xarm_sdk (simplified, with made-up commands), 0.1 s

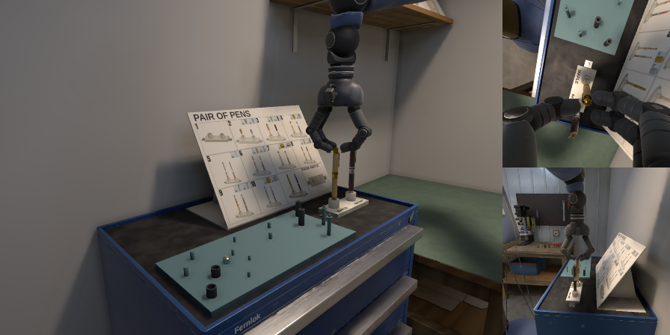R 640 -352 161, 0 0 -100, 100 6 0, 15, tips 0 -19 158, 15 18 161, -15 18 160. Base. Camera 304 400 312, 62 -75 -23, -77 -63 -2
arm.set_servo_cartesian([640.2, -351.7, 161.0, 179.7, 0.0, 93.4])
arm.set_gripper_position(83)
arm.move_thumb(0.0, -19.5, 158.2)
arm.move_index(15.2, 17.9, 160.6)
arm.move_middle(-15.2, 17.7, 159.8)
base.move(0.0, 0.0, 0.0)

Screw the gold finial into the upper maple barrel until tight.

arm.set_servo_cartesian([642.9, -351.1, 161.4, 180.0, 0.3, 115.4])
arm.set_gripper_position(82)
arm.move_thumb(0.0, -19.4, 158.3)
arm.move_index(15.2, 17.8, 160.6)
arm.move_middle(-15.2, 17.9, 159.7)
